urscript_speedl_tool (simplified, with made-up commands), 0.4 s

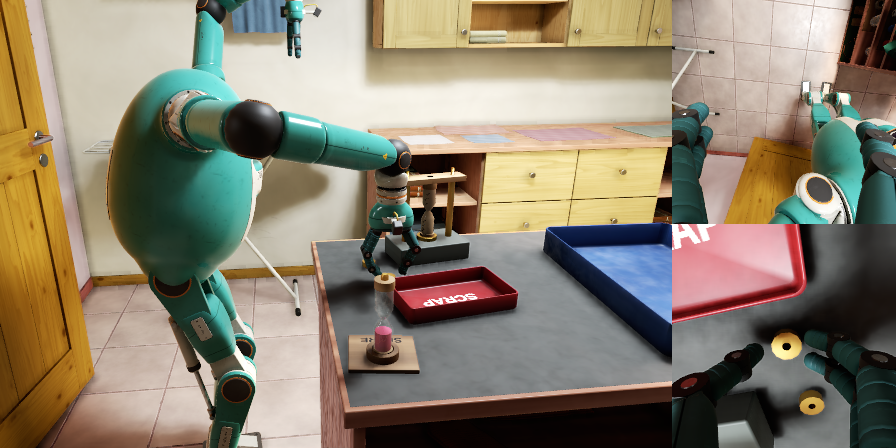R 109 462 1009, 1 100 0, -99 1 -12, 36, tips 0 -27 146, 12 26 146, -12 26 146. L -126 58 1737, 0 100 0, 16 0 -99, 126, tips 0 75 145, 12 -74 147, -12 -74 147. Base. Camera 1355, 0 34 94, 100 1 0

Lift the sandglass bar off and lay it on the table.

right: speedl(in_tool([-0.012, -0.044, -0.191, -0.02, 0.01, 0.85]), a=5)
right: rq_move(143)
right: set_thumb([0.000, -0.004, 0.000])
right: set_index([0.000, 0.000, 0.000])
right: set_middle([0.000, 0.000, 0.000])
left: speedl(in_tool([0.000, 0.000, 0.000, 0.00, 0.00, 0.00]), a=5)
left: rq_move(0)
left: set_thumb([0.000, 0.000, 0.000])
left: set_index([0.000, 0.000, 0.000])
left: set_middle([0.000, 0.000, 0.000])
set_base([0.000, 0.000, 0.000])
